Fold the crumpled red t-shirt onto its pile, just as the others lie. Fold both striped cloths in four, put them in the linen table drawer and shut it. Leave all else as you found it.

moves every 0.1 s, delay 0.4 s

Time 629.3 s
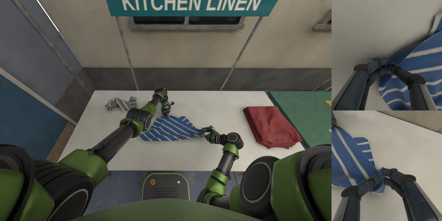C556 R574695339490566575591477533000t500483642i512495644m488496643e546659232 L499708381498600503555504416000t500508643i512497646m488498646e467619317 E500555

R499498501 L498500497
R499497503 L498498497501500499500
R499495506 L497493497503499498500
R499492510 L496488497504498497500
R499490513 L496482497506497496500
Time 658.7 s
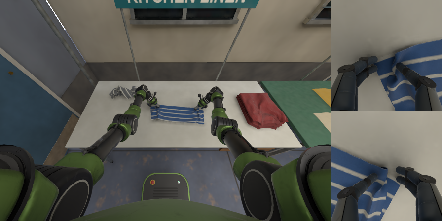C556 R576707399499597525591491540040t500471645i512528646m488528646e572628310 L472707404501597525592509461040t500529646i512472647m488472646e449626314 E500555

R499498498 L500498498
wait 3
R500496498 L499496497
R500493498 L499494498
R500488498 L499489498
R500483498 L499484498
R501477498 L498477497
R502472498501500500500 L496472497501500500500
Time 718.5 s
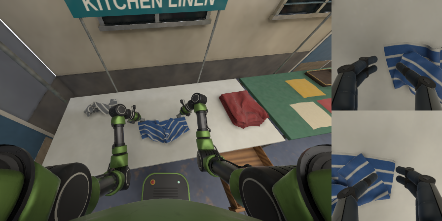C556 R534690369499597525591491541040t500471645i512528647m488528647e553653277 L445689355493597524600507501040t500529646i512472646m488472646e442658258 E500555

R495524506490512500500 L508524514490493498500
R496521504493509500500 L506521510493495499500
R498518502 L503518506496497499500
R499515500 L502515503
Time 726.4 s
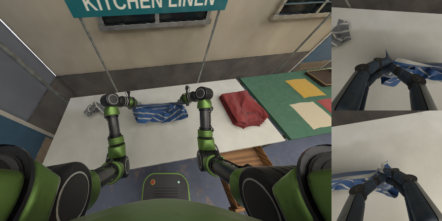C556 R533659381499586552600497506000t500492644i512500646m488503646e553653277 L443659373499586552600497506000t500508642i512500645m488498645e439655270 E500555

R488455509514509499500 L489456532514508499500
R488456510514509500500 L488456533514508499500
R487457510514508500500 L488458535514508499500
R486460511513508499500 L488460537513508499500
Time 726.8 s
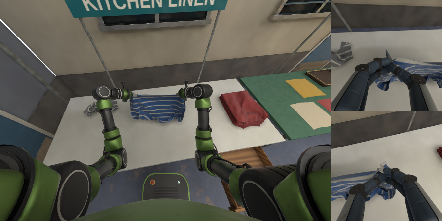C556 R530644384506576564600496496000t500492644i512500646m488502646e551653278 L440644383506576565600496495000t500508642i512500645m488498645e435652279 E500555

R485464512513507499500 L488463539512507500500
R484467513512507499500 L488467542511507500500
R482472514511506499500 L487471545511506500500
R481475515510506499500 L487475546510506499500
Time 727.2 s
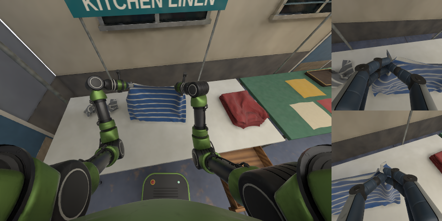C556 R526630387513566574599497485000t500492644i512500646m488502646e548651281 L436630394514566574599496485000t500508642i512500645m488498645e430647289 E500555

R482479514509505500500 L488479544509505499500
R484483513507505500500 L490482540508504500500
R488486509506504500500 L493486531506503500500
R492490506 L495489522504502500500
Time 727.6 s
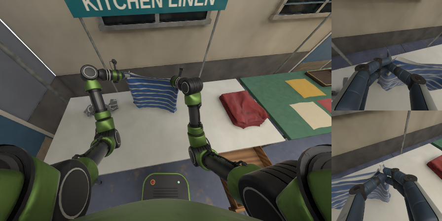C556 R521619392520556581597498477000t500492644i512500646m488502646e543649284 L432620407520556580597498477000t500508642i512500645m488498646e426638299 E500555

R496494503503501500500
R498496501 L499495504502501500500
hold
L501498499
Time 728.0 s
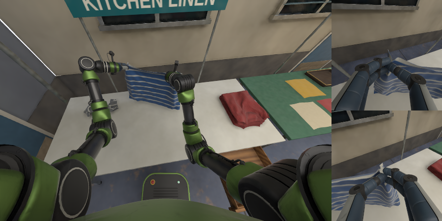C556 R516613396525549584596500472000t500492644i512500646m488502646e539647287 L429614421525549584596499472000t500508642i512500645m488498646e422630308 E500555

hold
hold
hold
hold
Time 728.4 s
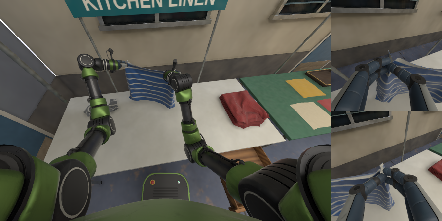C556 R514612397526547584596500471000t500492644i512500646m488502646e538647287 L428612424526547584596500470000t500508642i512500645m488498646e421627310 E500555

L502499499
hold
hold
hold
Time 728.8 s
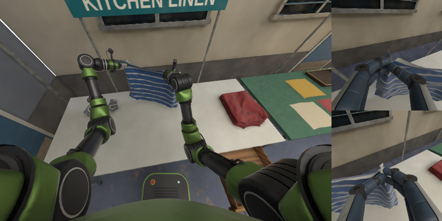C556 R514612398526547585596500471000t500492644i512500646m488502646e538647287 L428612424526547585596500470000t500508642i512500645m488498646e421627310 E500555

hold
hold
hold
B499501497
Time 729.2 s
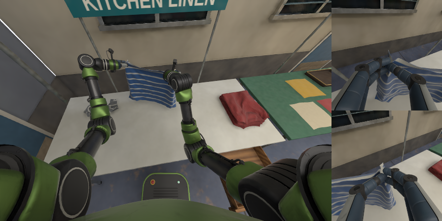C556 R514612398526547585596500471000t500492644i512500646m488502646e538647287 L428612424526547585596500470000t500508642i512500645m488498646e421627310 E500555

B498505490
B496509480
B494514470
B492518460
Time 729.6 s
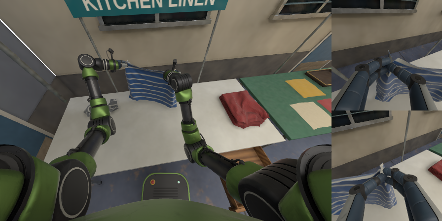C556 R514612398526547585596500471000t500492644i512500646m488502646e538647287 L428612424526547585596500470000t500508642i512500645m488498646e421627310 E500555

B490523451
L500499498 B489527443
B488530436
B487532430
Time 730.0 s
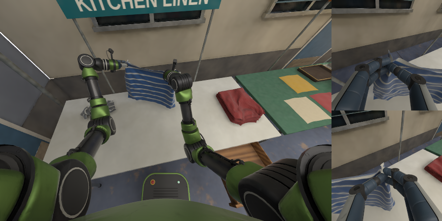C556 R514612397525547585596500471000t500492644i512500646m488502646e538647287 L428612424526547584596500470000t500508642i512500645m488498646e421627309 E500555

B486535425
B486537421
B485538419
B485538419
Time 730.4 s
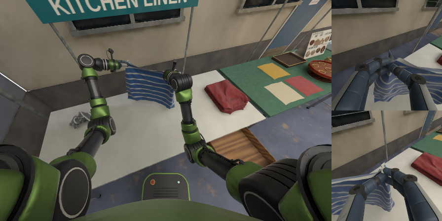C556 R514612397525547585596500471000t500492644i512500646m488502645e538647287 L428612424526547585596500470000t500507642i512500645m488498646e421627310 E500555

B485538419
B486537420
B486535423
B487533427
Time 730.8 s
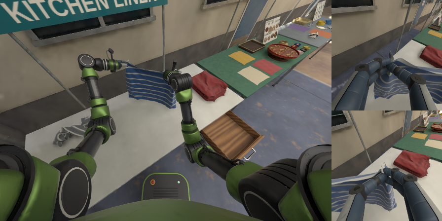C556 R514612398525547585596500471000t500492644i512500646m488501645e538647287 L428612424526547585596500470000t500507642i512500645m488498646e421627310 E500555

B488531433
B489528440
B490524447
R501499499500501500500 B491520455
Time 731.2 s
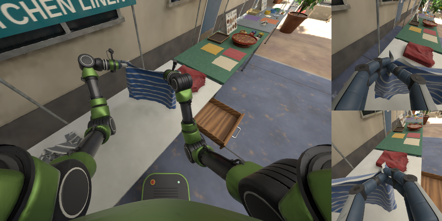C556 R514612398525547585596500471000t500492644i512500646m488501645e538647288 L428612424526547585596500470000t500507642i512500645m488498646e421627310 E500555

B493516465
B495512475
B497507485
R501500499
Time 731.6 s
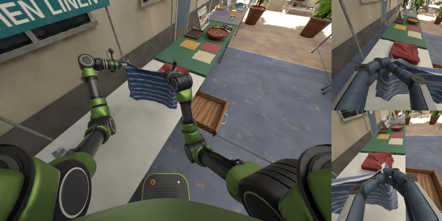C556 R515612398525547585596500471000t500492644i512500646m488501645e539647288 L428612424526547585596500471000t500507642i512500645m488498646e422627310 E500555

hold
hold
hold
hold
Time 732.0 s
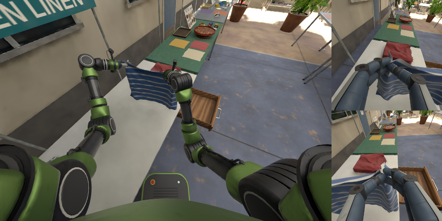C556 R515612398526547584596500471000t500492644i512500646m488501645e538646288 L428612424526547585596500471000t500507642i512500645m488498646e422627310 E500555

hold
hold
hold
hold
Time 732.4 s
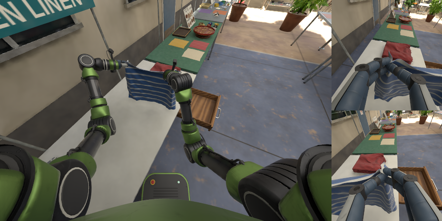C556 R514612397526547584596500470000t500492644i512500646m488501645e538646287 L428612424526547585596500470000t500507642i512500645m488498646e421627310 E500555

hold
hold
hold
hold
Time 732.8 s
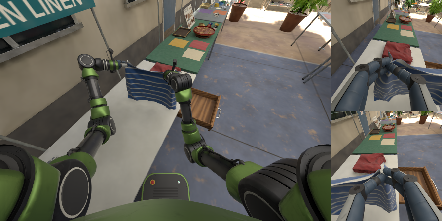C556 R514612397526547584596500470000t500492644i512500646m488501645e538646287 L428612424526547585596500470000t500507642i512500645m488498646e421627310 E500555

hold
hold
hold
hold
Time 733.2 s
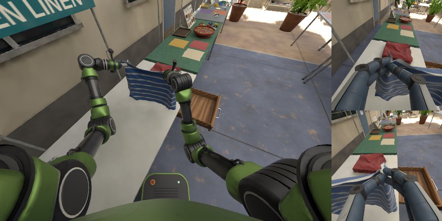C556 R514612397526547584596500470000t500492644i512500646m488501645e538646287 L428612424526547585596500470000t500507642i512500645m488498646e421627310 E500555

hold
hold
hold
hold
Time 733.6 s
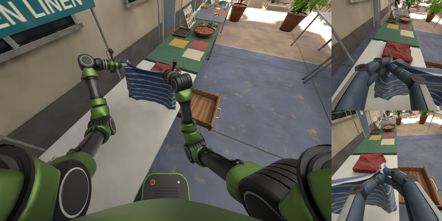C556 R514612397526547584596500470000t500492644i512500646m488501645e538646287 L428612424526547585596500470000t500507642i512500645m488498646e421627310 E500555

hold
R502503498 L502503499
R503508498 L503507498499500500500
R504517496498501501500 L504516497498501501500
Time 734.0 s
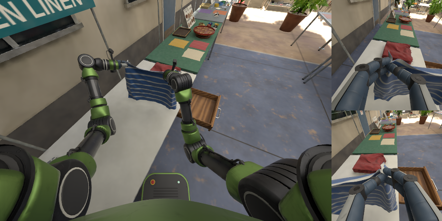C556 R514612397526547584596500470000t500492644i512500646m488501645e538646287 L428612424526547585596500470000t500507642i512500645m488498646e421627310 E500555

R504524494 L504523496497501501500
R503531489496501501500 L503530492496501502500
R501535483495501501500 L501534487496500502500
R497535477494500502500 L497535479495500502500
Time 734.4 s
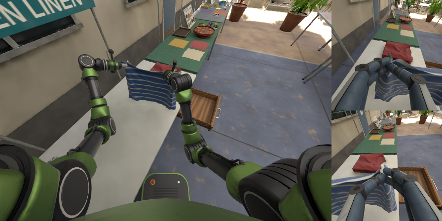C556 R515613397526547584596500470000t500492644i512500646m488501645e538647287 L428613424526547584596500470000t500507642i512500645m488498646e421628309 E500555

R494534472494500502500 L494533473494500502500
R492532468493500503500 L492532468493500502500
R491532466493500503500 L491531466492500502500
R490531465493500503500 L490531466492500503500
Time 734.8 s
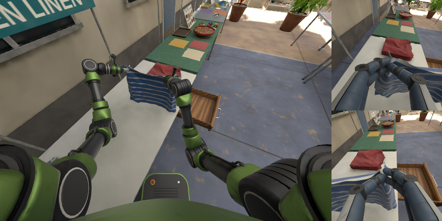C556 R515622395526550582595500470000t500492644i512500646m488501645e540650281 L429622422526550582595500470000t500507642i512500645m488498646e422630307 E500555

R490531466493500502500 L490531466492501503500
R490532466492500502500 L490532466492501503500
R491533467492501502500 L491532466492500503500
R491534467491501503500 L491533468492500503500
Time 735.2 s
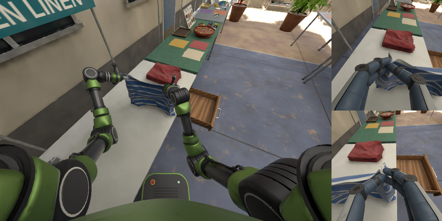C556 R513633386525557578595500470000t500492644i512500646m488501645e542654273 L427633413525556579595500470000t500507642i512500645m488498646e423637301 E500555

R492534469491500503500 L492534469491500503500
R492535470490500503500 L491535470490500503500
R492536470490500503500 L492535470490500503500
R492536470490500504500 L492536470490500503500
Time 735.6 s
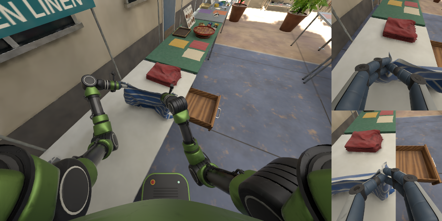C556 R509643375524563574595500470000t500492644i512500646m488501645e544656264 L423643403523564574595500469000t500507642i512500645m488498645e423642294 E500555

R492536470490500504500 L492535471490500503500
R492536471490500504500 L492536471490500503500
R492537472490500503500 L492536472490500504500
R493538473489500503500 L493538473489500504500
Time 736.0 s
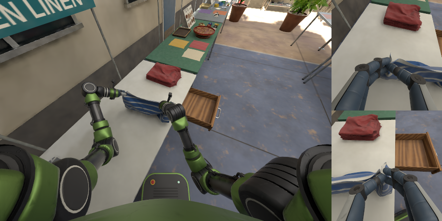C556 R506655366522571567595500469000t500492644i512500646m488501645e547658257 L420655394521571567595500469000t500507642i512500645m488498645e424646288 E500555

R493539475489500503500 L494538475489500504500
R494540477488500504500 L494540477488500504500
R494541479488500504500 L494540479488500504500
R496539481489500504500 L495538481488500504500
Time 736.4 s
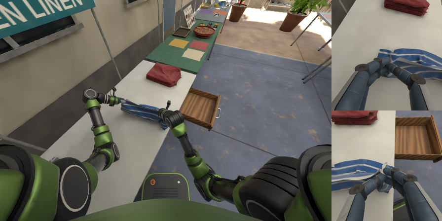C556 R503666357519579559595500469000t500492644i512500646m488501645e550659251 L417667385519579559595500469000t500507642i512500645m488498645e425649283 E500555

R496534484490500504500 L496534483490500503500
R497526488492500503500 L497526487492500503500
R498519491494500502500 L498518490494500502500
R500511494 L499510494
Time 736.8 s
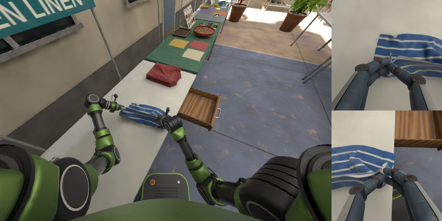C556 R501679349516586548595500469000t500492644i512500646m488501645e552659247 L415679377515586549595500469000t500507642i512500645m488498645e426650280 E500555

hold
hold
L501499499
hold
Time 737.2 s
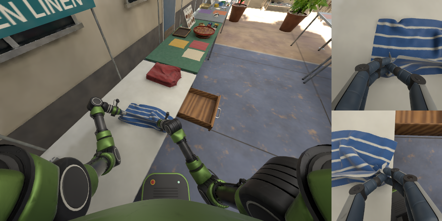C556 R499689345513591540595500469000t500492644i512500646m488501645e553660246 L413689373513591540595500469000t500507642i512500645m488498645e427651279 E500555

hold
hold
hold
L501498500
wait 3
